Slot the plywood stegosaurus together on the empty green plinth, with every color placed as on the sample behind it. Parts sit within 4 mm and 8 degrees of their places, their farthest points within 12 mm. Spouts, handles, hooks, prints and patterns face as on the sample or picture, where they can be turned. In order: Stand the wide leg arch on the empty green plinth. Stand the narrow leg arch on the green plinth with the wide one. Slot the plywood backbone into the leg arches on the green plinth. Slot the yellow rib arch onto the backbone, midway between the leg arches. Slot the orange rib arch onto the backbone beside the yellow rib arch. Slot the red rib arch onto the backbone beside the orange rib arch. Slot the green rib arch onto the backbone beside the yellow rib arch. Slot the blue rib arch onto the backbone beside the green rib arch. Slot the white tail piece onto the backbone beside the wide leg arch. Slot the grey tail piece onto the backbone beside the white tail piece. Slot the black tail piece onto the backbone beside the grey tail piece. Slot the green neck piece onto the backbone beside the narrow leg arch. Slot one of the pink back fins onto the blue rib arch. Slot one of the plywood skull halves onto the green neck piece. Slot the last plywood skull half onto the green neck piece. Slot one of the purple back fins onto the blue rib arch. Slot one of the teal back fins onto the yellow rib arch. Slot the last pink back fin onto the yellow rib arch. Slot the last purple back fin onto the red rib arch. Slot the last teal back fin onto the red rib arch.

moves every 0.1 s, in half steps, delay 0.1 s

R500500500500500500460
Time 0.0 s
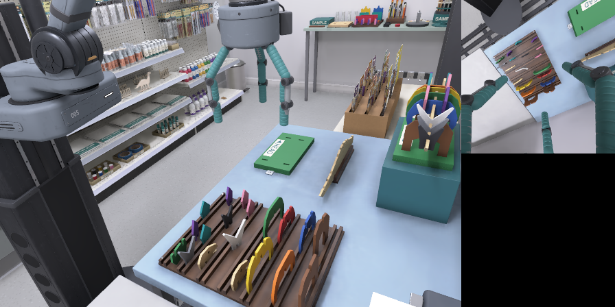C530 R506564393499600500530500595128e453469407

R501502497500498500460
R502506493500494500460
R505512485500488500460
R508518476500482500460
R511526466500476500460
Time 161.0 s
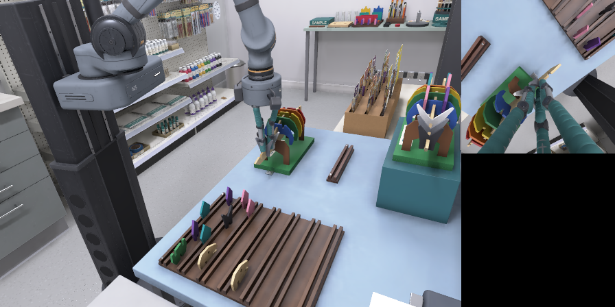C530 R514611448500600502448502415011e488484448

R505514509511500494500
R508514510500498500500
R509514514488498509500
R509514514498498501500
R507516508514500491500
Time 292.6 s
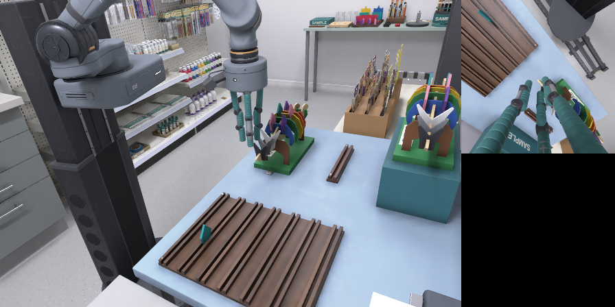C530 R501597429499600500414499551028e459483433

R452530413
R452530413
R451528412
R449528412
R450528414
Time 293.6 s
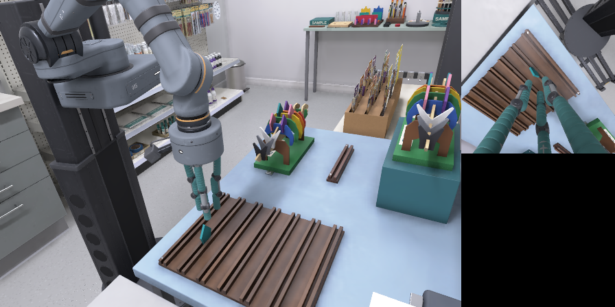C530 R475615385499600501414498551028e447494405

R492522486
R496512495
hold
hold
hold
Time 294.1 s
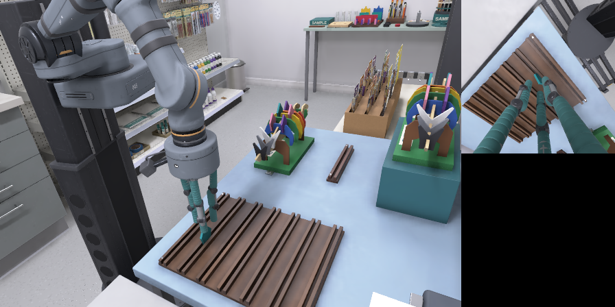C530 R474618383499600500414499551028e447496403

R500498500
hold
R498508501
R498520501
R500524500
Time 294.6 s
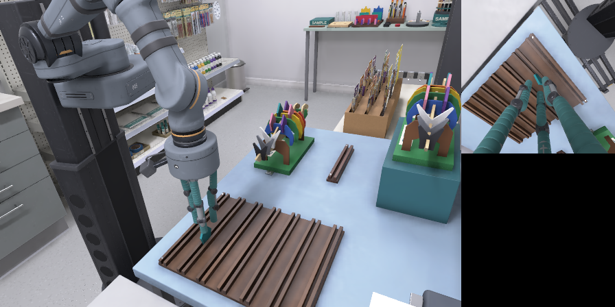C530 R474620383499600500414499551028e447497403

R501524497
R500524500
R500522500
R500518500
R500510500
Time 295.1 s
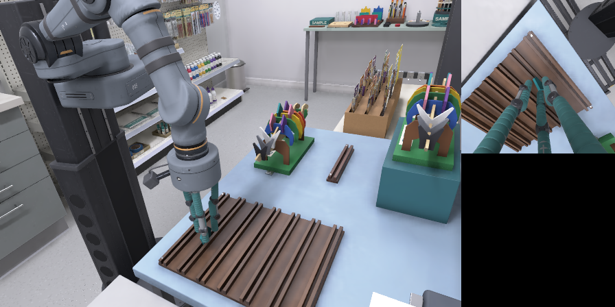C530 R474626383499600500414499551028e449502402

R500504500
hold
R500500500500500500472
hold
hold
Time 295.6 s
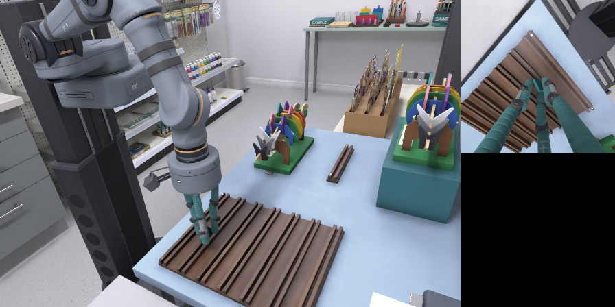C530 R474626383499600500414499551020e450502402

hold
hold
hold
hold
hold
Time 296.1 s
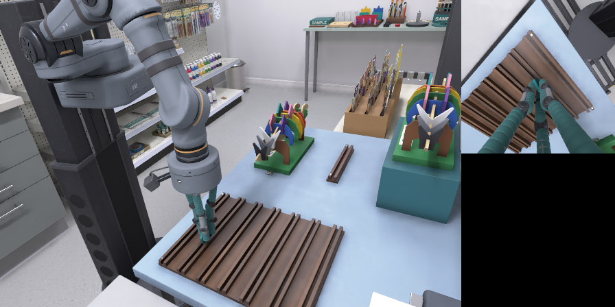C530 R474626383499600500414499551011e450502402

R500492500
R500480500
R500464500
R504450505
R521448533
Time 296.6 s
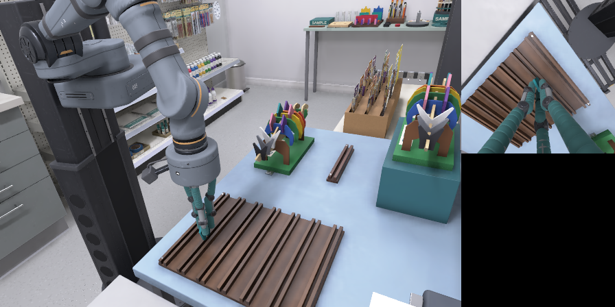C530 R475619383500600500414500551011e448496403

R541452563e516468547
R551458577e521474556
R550462575
R547464572
R548462570
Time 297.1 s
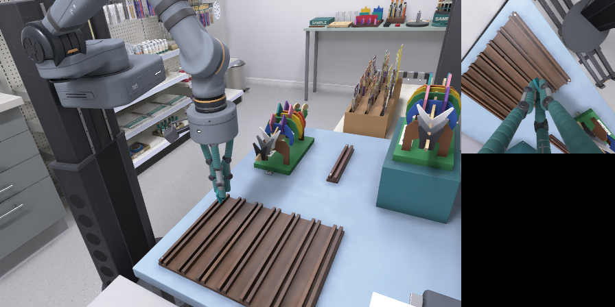C530 R487607402499600499414500551011e453488418

R547464572
R547464572
R549464571503502501500
R549464571
R548464570
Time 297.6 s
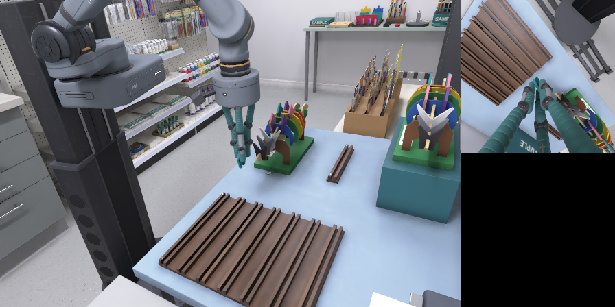C530 R499598420499600500414499552011e458483427

R546464570
R547466572e515496539
R549468573
R549470573
R549472573
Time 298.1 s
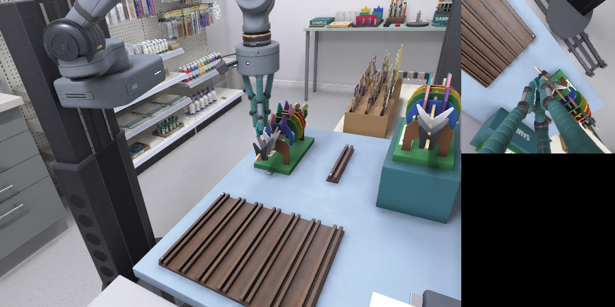C530 R514587442499600500414499552011e466481441

R549472573
R547472574
R547474574
R549476573
R552480574
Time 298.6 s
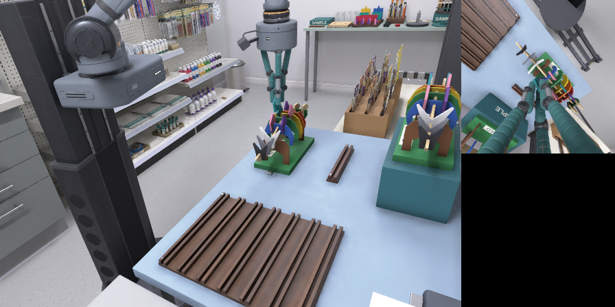C530 R528579462498600500414498552011e476482453

R551484577500502500500
R551492577
R550504575
R545530566e540540545
R538552554e538550537
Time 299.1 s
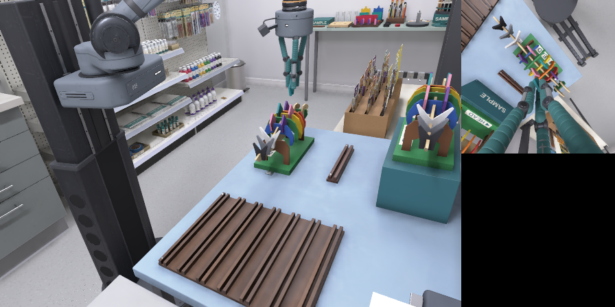C530 R541580483497600500415498552011e489489466

R525560533e526548522
R513556517e512532510
R502542506e505524502
R500526500e502514499
R500512500
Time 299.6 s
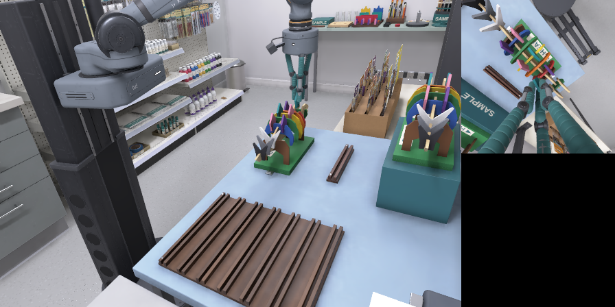C530 R545593488498600500415499552011e494498470

hold
hold
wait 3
R499500498
hold
hold
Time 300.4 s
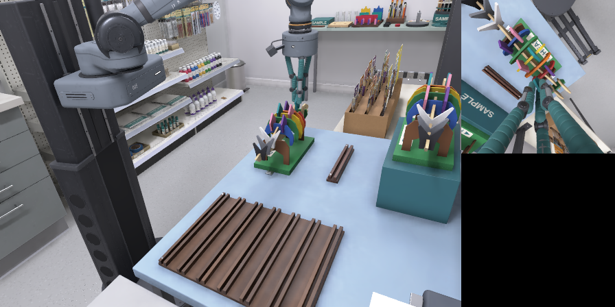C530 R545593487498600500415499552011e494498470

hold
R500506500
R500510500499498498500
R500514500
R499514498
R500514500
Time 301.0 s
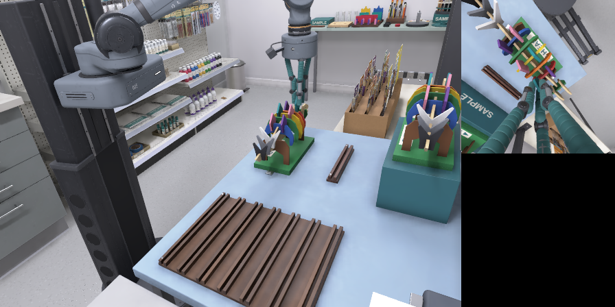C530 R545596487499600500414499552011e494499470

R500512500
hold
hold
hold
R500502500
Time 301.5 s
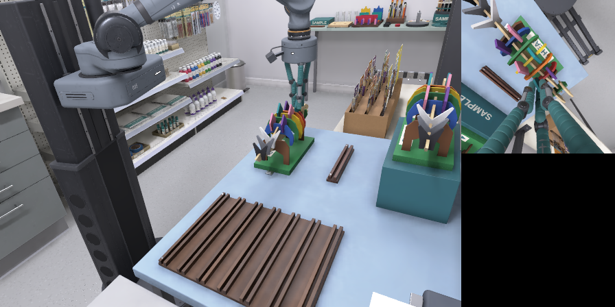C530 R545598487499600500414499552011e494500470

hold
R500504500
R500506500
R500506500
R500506500
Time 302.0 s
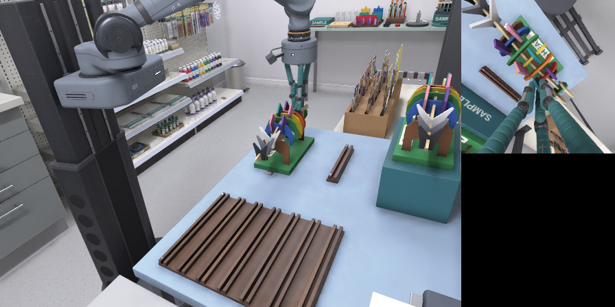C530 R545599487499600500414499552011e494501470

hold
R500502500
hold
hold
R502502499501500504500
R504504499505500507500
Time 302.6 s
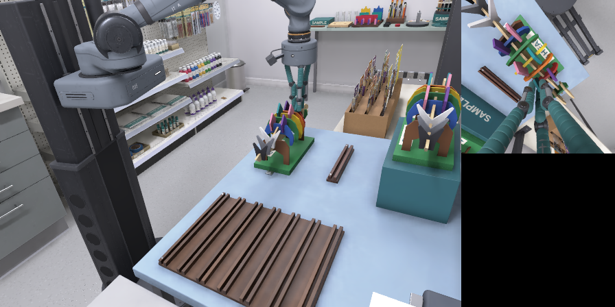C530 R545599487499600500414499552011e495501470

R506506498506500511500
R504506499505500509500
R504508499502500506500
R502506499
R499508498501500502500
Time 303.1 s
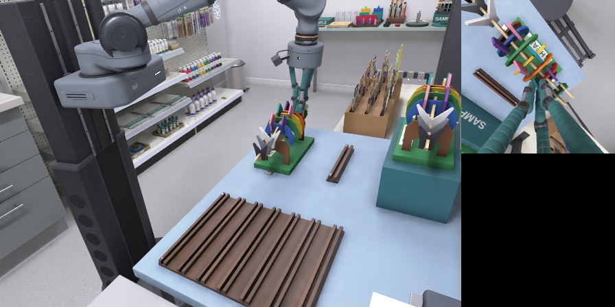C530 R546601487491600504415490551011e500504470

R499508498
hold
R500506500
hold
hold
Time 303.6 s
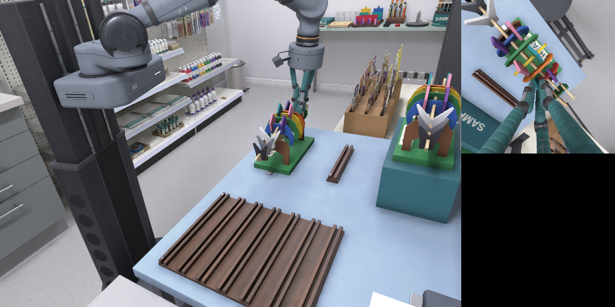C530 R546602487491599505415490552011e500505470

R496500501495500491500
R495496504490500485510
R495496504493498488507
hold
R500502500500500500500
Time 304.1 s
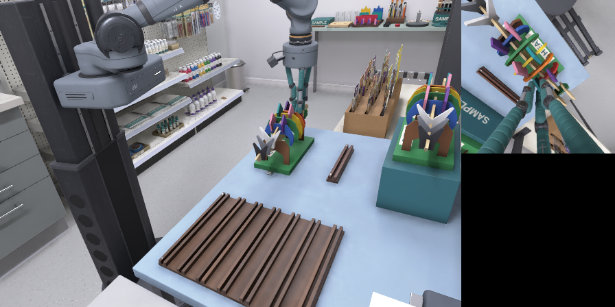C530 R545601487499600500414499551018e495502471

R500500500
R500490500
R500480500
R500466500
R500450500
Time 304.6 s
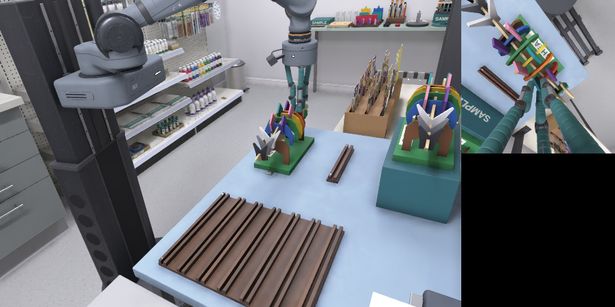C530 R545598487499600500414499551018e495499470

R500432500
R499420498
R500414500
R500416500
R498430501
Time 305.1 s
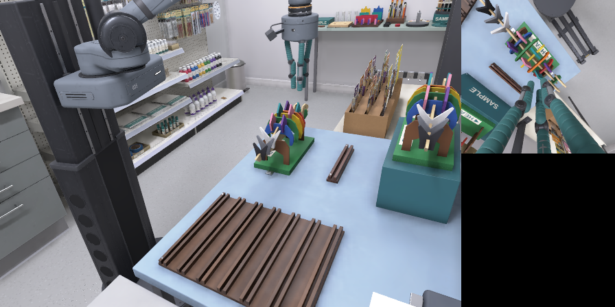C530 R545577487499600500414499551018e491488470

R500444500
R500462500
R500478500
R500490500
hold
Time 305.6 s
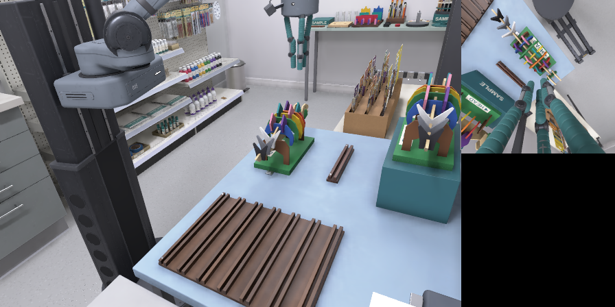C530 R545566487499600500414499551018e490484470

hold
hold
R489490506500500500540e491500499
R477480513500500500540
R472476515500500500540
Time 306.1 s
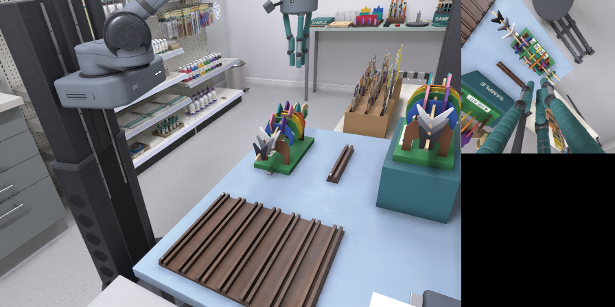C530 R543563489499600500414499551022e488483470

R474478516500500500540
R476480516500500500540
R475482514
R484488508
hold
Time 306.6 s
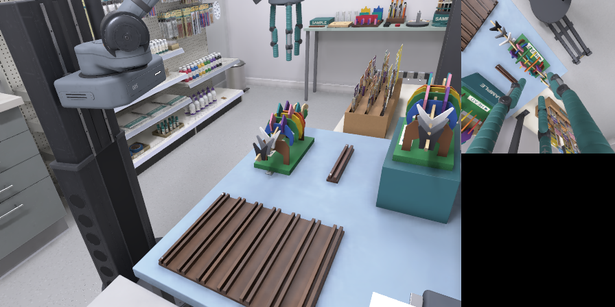C530 R536558492500600500414500551065e482478471

R501500502
hold
hold
hold
hold
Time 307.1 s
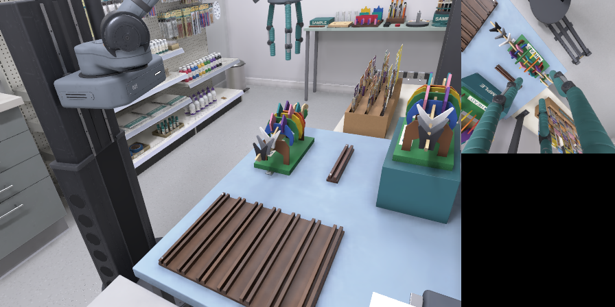C530 R536558493499600500414499551070e483478471

hold
hold
hold
hold
hold
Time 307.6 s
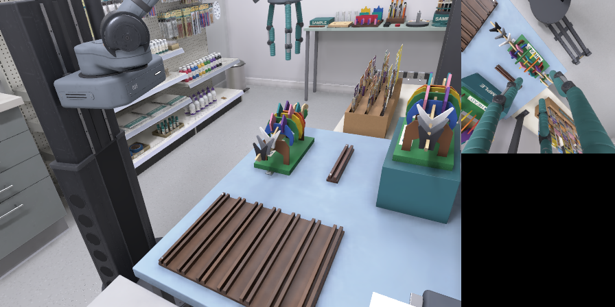C530 R536558493499600500414499551070e483478471

hold
hold
hold
hold
hold
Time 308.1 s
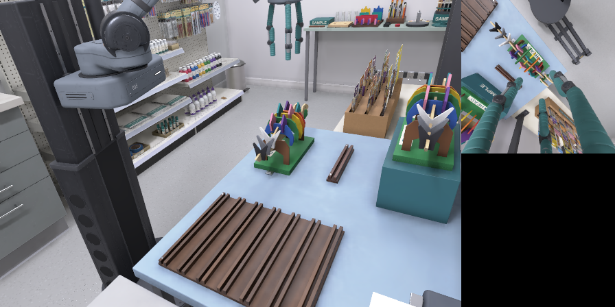C530 R536558493499600500414499551070e483478471

done
